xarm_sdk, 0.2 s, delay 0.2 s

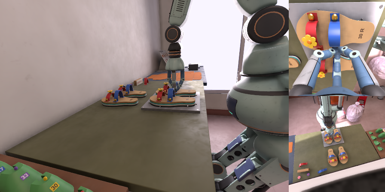R 298 -31 64, 1 0 -100, -85 52 -1, 0, tips 0 -4 145, 6 5 148, -7 6 147. Base. Camera 199 699 254, 33 -90 -29, -94 -32 -8
arm.set_servo_cartesian([298.4, -31.2, 64.5, -179.5, 0.1, -121.3])
arm.set_gripper_position(0)
arm.move_thumb(0.0, -4.1, 145.5)
arm.move_index(6.2, 5.5, 148.0)
arm.move_middle(-6.5, 5.5, 147.4)
base.move(0.0, 0.0, 0.0)

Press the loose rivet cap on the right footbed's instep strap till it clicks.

arm.set_servo_cartesian([296.4, -30.3, 60.7, -180.1, -0.2, -121.3])
arm.move_thumb(0.0, -10.7, 144.7)
arm.move_index(5.6, 4.4, 143.8)
arm.move_middle(-6.2, 4.4, 143.9)
